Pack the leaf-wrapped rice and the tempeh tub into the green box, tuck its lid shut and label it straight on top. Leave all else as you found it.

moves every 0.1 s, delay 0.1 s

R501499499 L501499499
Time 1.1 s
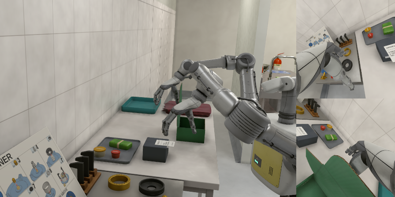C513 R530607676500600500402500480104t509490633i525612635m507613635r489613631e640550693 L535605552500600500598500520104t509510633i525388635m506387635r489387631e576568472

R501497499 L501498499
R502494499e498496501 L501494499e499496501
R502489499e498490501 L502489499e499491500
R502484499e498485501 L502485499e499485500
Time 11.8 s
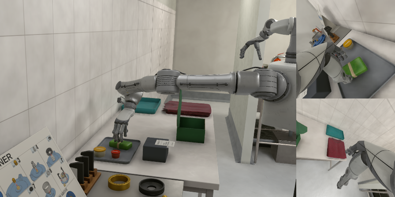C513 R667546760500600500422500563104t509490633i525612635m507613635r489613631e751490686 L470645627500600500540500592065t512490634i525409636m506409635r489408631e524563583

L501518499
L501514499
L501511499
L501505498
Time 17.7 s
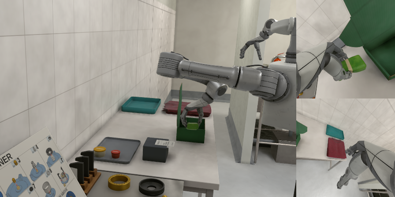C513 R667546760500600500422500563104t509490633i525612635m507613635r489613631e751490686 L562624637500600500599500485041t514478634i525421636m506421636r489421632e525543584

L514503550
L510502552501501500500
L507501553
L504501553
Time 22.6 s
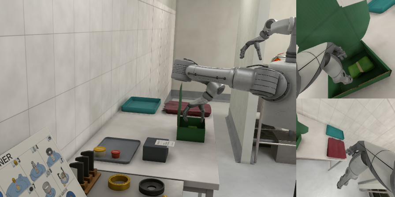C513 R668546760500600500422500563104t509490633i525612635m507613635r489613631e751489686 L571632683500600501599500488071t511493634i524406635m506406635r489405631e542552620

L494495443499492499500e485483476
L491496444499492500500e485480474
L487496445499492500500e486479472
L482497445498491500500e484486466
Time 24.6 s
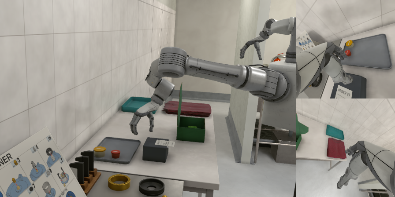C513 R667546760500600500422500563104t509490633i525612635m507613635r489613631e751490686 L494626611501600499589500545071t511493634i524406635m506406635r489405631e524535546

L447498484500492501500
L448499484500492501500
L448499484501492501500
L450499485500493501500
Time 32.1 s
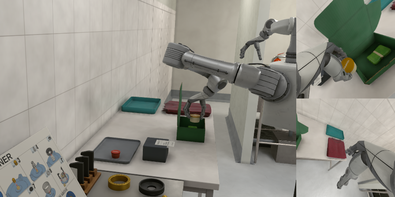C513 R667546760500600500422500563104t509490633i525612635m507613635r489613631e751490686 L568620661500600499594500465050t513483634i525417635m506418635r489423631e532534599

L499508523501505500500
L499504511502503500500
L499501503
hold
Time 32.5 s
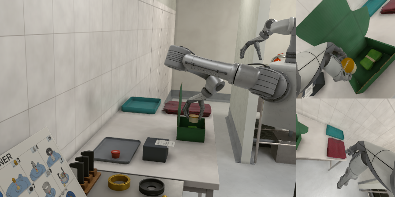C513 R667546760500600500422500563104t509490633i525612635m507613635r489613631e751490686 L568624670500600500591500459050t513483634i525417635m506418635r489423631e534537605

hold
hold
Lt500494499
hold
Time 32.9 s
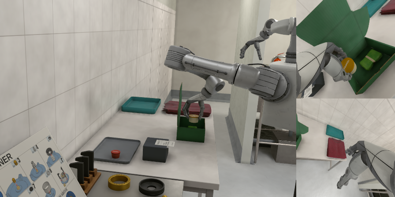C513 R667546760500600500422500563104t509490633i525612635m507613635r489613631e751490686 L568624670500600500591500459050t513483634i525417635m506418635r489423631e534537605

L499499498
Lt500495499
Lt500495499
L500499498t500495499
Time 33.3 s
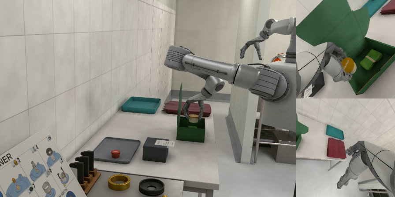C513 R667546760500600500422500563104t509490633i525612635m507613635r489613631e751490686 L568624670500600500591500459050t513483634i525417635m506418635r489423631e534537605

Lt500494500
L500500498t500494500
L500504498t500494500
L501511499t500494499
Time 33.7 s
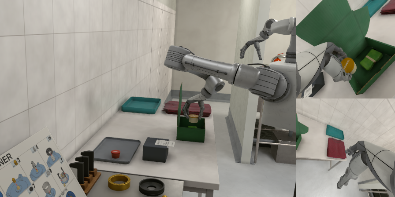C513 R667546760500600500422500563104t509490633i525612635m507613635r489613631e751490686 L567624670500600500591500459050t513483634i525417635m506418635r489423631e534537605

L501523499t500494499
L500533499t500494499
L500538499t500495500
L500537499500501500500t499495500
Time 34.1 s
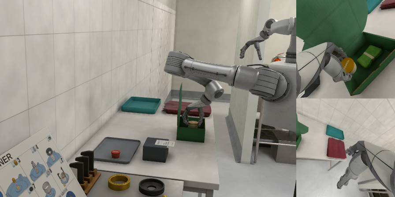C513 R667546760500600500422500563104t509490633i525612635m507613635r489613631e751490686 L567635670500600500591500459050t513483634i525417635m506418635r489423631e534544607

L501529499t499495500
L500520498t500494499
L501513498t500494499
L500510498t500494499
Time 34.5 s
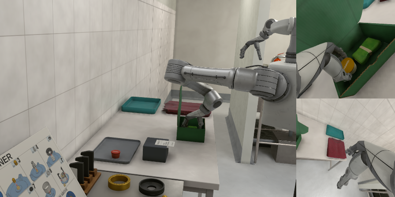C513 R667546760500600500422500563104t509490633i525612635m507613635r489613631e751490686 L568647670500600500591500458050t513483634i525417635m506418635r489423631e535553609

L500505499t499494499
L500501499t499494500
Lt499494500
Lt499494500
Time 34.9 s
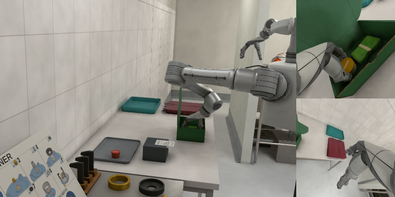C513 R667546760500600500422500563104t509490633i525612635m507613635r489613631e751490686 L568649670500600500591500458050t513483634i525417635m506418635r489423631e535555610

Lt500496500i500503500m500501500
Lt500499500i500501500
Lt500500499i500499500m500499500
L500499499t500501500r500499500
Li500499500m500498500r500498500
Lt500501500i500499500
Lt500503500i500497500m500497500r500496500
Lt499506500i500493500m500493500r500492500
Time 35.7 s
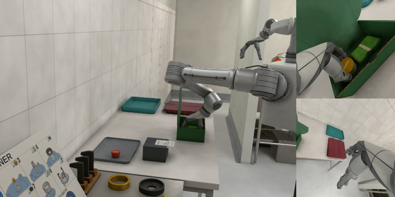C513 R667546760500600500422500563104t509490633i525612635m507613635r489613631e751490686 L568649670500600500591500458054t513485634i525415635m506416635r489421631e535555609

Lt499508500i500490500m500490500r500486500
Lt499509500i500490500m500489500r500485500
Lt499505500r500488500
hold
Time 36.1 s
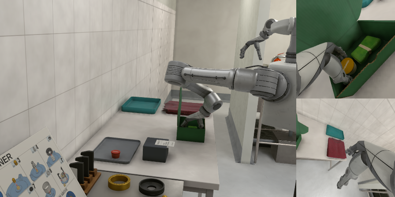C513 R667546760500600500422500563104t509490633i525612635m507613635r489613631e751490686 L568649670500600500591500458074t511494634i525404636m506404635r489406632e535555609

hold
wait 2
L500498498
L500497498
L500491499
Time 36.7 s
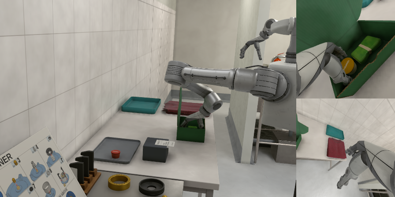C513 R667546760500600500422500563104t509490633i525612635m507613635r489613631e751490686 L568649670500600500591500458077t511496634i525403636m506403635r489402632e535555609

L500484499
L501470498
L502458498
L506452498
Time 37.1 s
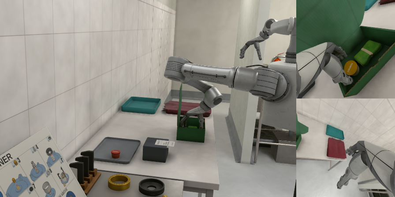C513 R667546760500600500422500563104t509490633i525612635m507613635r489613631e751490686 L568640670500600500591500458077t511496634i525403636m506402635r489402632e534550608

L509455497
L508466498
L505478498
L502490498
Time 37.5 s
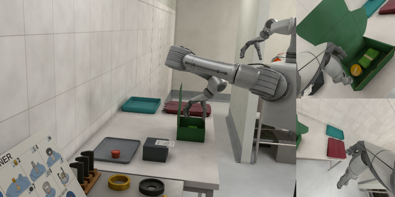C513 R668546760500600500422500563104t509490633i525612635m507613635r489613631e751490686 L571623669500600500591500458077t511496634i525403636m506402635r489402632e535537607

hold
hold
hold
L501499499
hold
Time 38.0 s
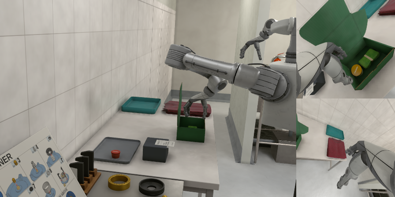C513 R667546760500600500422500563104t509490633i525612635m507613635r489613631e751490686 L571622669500600500591500458077t511496634i525403636m506402635r489402632e535536606

R501498497
R501498496 L501499499
hold
hold
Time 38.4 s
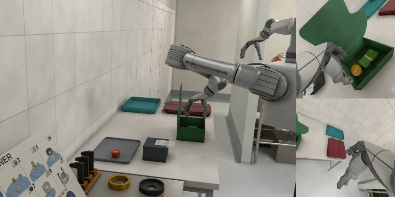C513 R668546759500600500422500563104t509490633i525612635m507613635r489613631e751490686 L571622669500600500591500458077t511496634i525403636m506402635r489402632e535536607

hold
B499499502
B495494510
B489485522
B483476536
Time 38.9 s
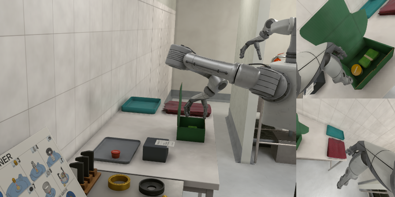C513 R666546759500600500421500561104t509490633i525612635m507613635r489613631e752490689 L571622668500600500591500460077t511496634i525403636m506402635r489402632e538536603

B478469548
B473462558
B470456566
R500499499 B467452572
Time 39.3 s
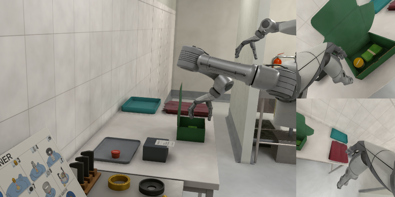C513 R658546762500600500413500549104t509490633i525612635m507613635r489613631e753490707 L578621657500600500597500474077t511496634i525403636m506402635r489402632e556536587

B466450575
B466449577
B467451575
B469454570
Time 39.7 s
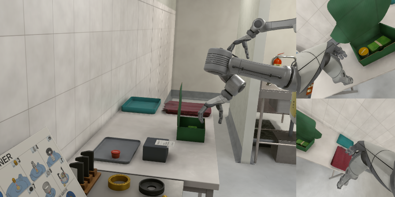C513 R644546763500600500404500528104t509490633i525612635m507613635r489613631e749490731 L590621643500600500600500496077t511496634i525403636m506402635r489402632e585536569

B471458564
B475464555
B479471544
B485480531
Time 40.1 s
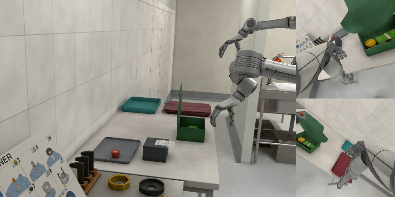C513 R633546762500600500401500510104t509490633i525612635m507613635r489613631e742489747 L602621634500600500599500514077t511496634i525403636m506402635r489402632e608536561

B491488519
hold
hold
hold
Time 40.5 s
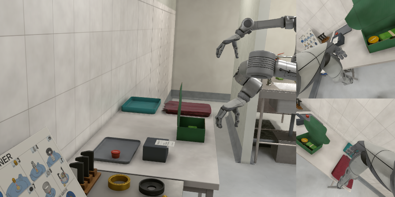C513 R630546761500600500400500506104t509490633i525612635m507613635r489613631e741489750 L605621632500600500598500519077t511496634i525403636m506402635r489402632e613536559

hold
hold
hold
hold
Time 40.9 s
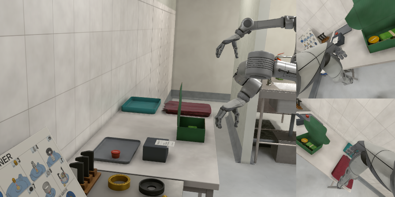C513 R630546761500600500400500506104t509490633i525612635m507613635r489613631e741490750 L605621632500600500598500519077t511496634i525403636m506402635r489402632e612536560

hold
hold
hold
hold
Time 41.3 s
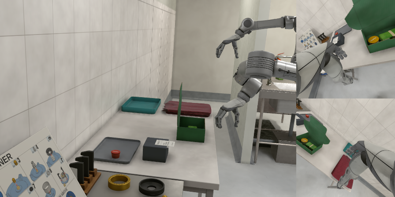C513 R630546761500600500400500506104t509490633i525612635m507613635r489613631e741489750 L605622632500600500598500519077t511496634i525403636m506402635r489402632e612536560

R497498497499499502500
R489497494496497506500e494507509
R479495491494495511500e492511515
R469491489491493515500e489517521
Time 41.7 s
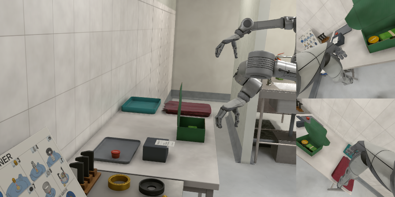C513 R628545760497600497400497504104t509490633i525612635m507613635r489613631e741491752 L605621632500600500598500519077t511496634i525403636m506402635r489402632e612536560

R461488489489493520500e486523526
R455485493488496524500e483529529
R450483499486499526500e479535532
R447485507485503525500e473540533
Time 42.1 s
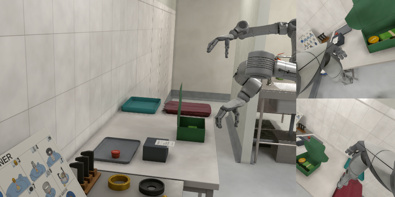C513 R610541756471594481405470497104t509490633i525612635m507613635r489613631e735499762 L605621632500600500598500519077t511496634i525403636m506402635r489402632e612536560

R445493517485509523500e469545532
R445507525486515518500e465549530
R447526528486518510500e460552527
R450546524487519501500e455553522
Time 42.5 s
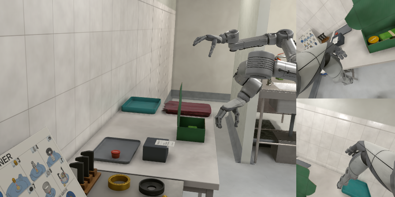C513 R586538762441574468419443517104t509490633i525612635m507613635r489613631e723517774 L605621632500600500598500519077t511496634i525403636m506402635r489402632e612536560

R454568514489517491500e451553516
R462584499491513482500e449552510
R470586482493508477500e450549504
R476569469495501478500e450544498
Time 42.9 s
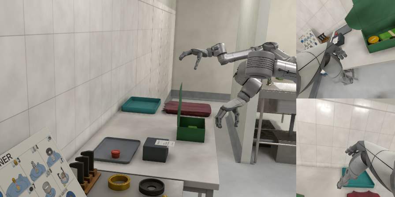C513 R565570768445577468419462545104t509490633i525612635m506613635r489613631e699542781 L605621632500600500598500519077t511496634i525403636m506402635r489402632e612536560

R479547459497494481500e451538493
R483532454497489484500e455533490
R489523451497486486500e459527488
R494517452497484489500e464523487
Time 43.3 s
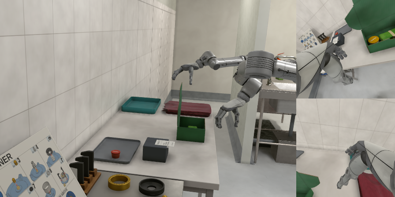C513 R557591751472587458408488538104t509490633i525612635m506613635r489613631e681556778 L605621632500600500598500519077t511496634i525403636m506402635r489402632e612536560

R498511457497485491500e472518488
R501507466497488494500e477511490
R502503477498492496500e486508493
R502500489e492504496
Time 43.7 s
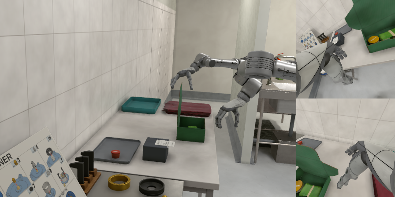C513 R557596734492587451402501518104t509490633i525612635m506613635r489613631e673561774 L605622632500600500598500519077t511496634i525403636m506402635r489402632e612535560

Re496502498
hold
hold
hold
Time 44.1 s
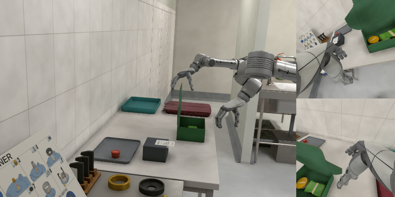C513 R557596733493587450401502517104t509490633i525612635m506613635r489613631e673561774 L605621632500600500598500519077t511496634i525403636m506402635r489402632e613536560

hold
R501503497t500502501i500498501m500498500r500498500 Lt500498500i500502500m500502500r500501500
R500508493t501505501i500495501m500495500r500495500 Lt501495500i500505500m500506500r500505500
R499516489t501505500i500496500m500495500r500495500 Lt501492500i500508500m500509500r500508500
R498522485t501505500m500495500r500495500 Lt502490500i500510500m500510500r500510500
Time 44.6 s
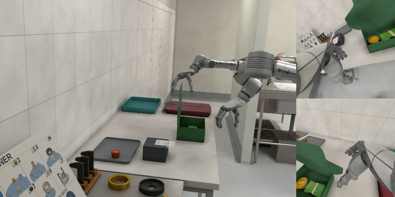C513 R557599731493587450401502517098t509494634i525606637m506609635r489610631e672562774 L605621632500600500598500519070t512492634i525406636m506406635r489405632e613536560

R499523485t501504500i500503498m500495500r500495500 Lt502489500i500511500m500511500r500511500
R500521486t501505500m500495500r500495500 Lt502490500i500511500m500511500r500511500
R500516489t501505500i500509498m500495500r500495500 Lt502491500i500511500m500511500r500511500
R500511492t501505500m500495500r500495500 Lt501492500i500505500m500505500r500505500
